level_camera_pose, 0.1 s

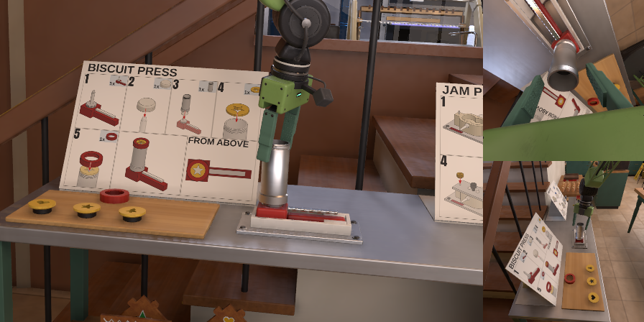R 73 227 1098, -11 98 17, -49 10 -87, 78. Base. Camera 373, 1 22 97, 100 -5 0
R518557525489598517451510413078 B500500500

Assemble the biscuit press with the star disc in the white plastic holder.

R518559524497600502477502403078
